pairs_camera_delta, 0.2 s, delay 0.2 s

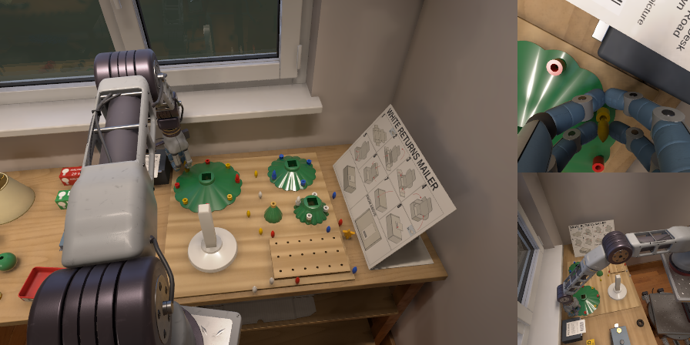R -274 -27 1200, 2 69 72, -57 -58 58, 0, tips 18 -5 146, 18 8 146, -18 12 146, -18 -13 147. Base. Camera 908, -2 -69 -73

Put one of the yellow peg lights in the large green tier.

position x=+0 y=+9 z=+9 grip=+13 thumb thumb_x=+0 thumb_y=-11 thumb_z=+0 index index_x=+0 index_y=+8 index_z=+0 middle middle_x=+0 middle_y=+4 middle_z=+0 ring ring_x=+0 ring_y=-2 ring_z=+0 | base forward=+0 left=+0 turn_left=+0.0
